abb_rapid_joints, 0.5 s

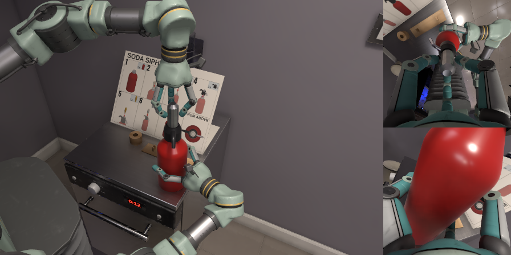R joints 37 4 2 66 -125 114 155, 563 -22 90, -1 100 0, 100 1 0, 86, tips 0 -68 146, 28 32 146, -28 32 146. L joints 117 -1 -101 56 -102 118 -48, 547 -36 296, 0 1 -100, 42 -91 -1, 37, tips 0 27 146, 23 -14 147, -23 -13 147. Torso joints 227. Base. Camera 141 -499 725, 57 54 -62, 72 -69 6
T_ROB_R: MoveAbsJ [37.0,3.7,1.7,66.2,-125.1,114.4,155.3], vmax, fine, tool0;
T_ROB_R: g_MoveTo 86.5;
T_ROB_R: Set_thumb [0.0,-68.4,145.7];
T_ROB_R: Set_index [27.6,32.1,145.5];
T_ROB_R: Set_middle [-28.5,32.1,145.8];
T_ROB_L: MoveAbsJ [116.9,-1.3,-100.6,56.4,-101.9,118.4,-48.3], vmax, fine, tool0;
T_ROB_L: g_MoveTo 37.4;
T_ROB_L: Set_thumb [0.0,26.8,146.3];
T_ROB_L: Set_index [23.0,-13.7,146.7];
T_ROB_L: Set_middle [-23.1,-12.9,146.6];
Set_torso [226.6];
Set_base [0.0,0.0,0.0];

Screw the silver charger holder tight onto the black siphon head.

T_ROB_R: MoveAbsJ [37.0,3.7,1.7,66.5,-125.2,114.3,155.4], vmax, fine, tool0;
T_ROB_R: g_MoveTo 71.8;
T_ROB_R: Set_thumb [0.0,-39.2,146.9];
T_ROB_R: Set_index [16.7,9.6,141.6];
T_ROB_R: Set_middle [-16.8,9.3,141.8];
T_ROB_L: MoveAbsJ [116.9,-1.3,-100.6,56.4,-102.0,118.5,-48.1], vmax, fine, tool0;
T_ROB_L: g_MoveTo 27.1;
T_ROB_L: Set_thumb [0.0,22.9,146.3];
T_ROB_L: Set_index [19.0,-10.7,146.7];
T_ROB_L: Set_middle [-17.5,-10.6,146.6];
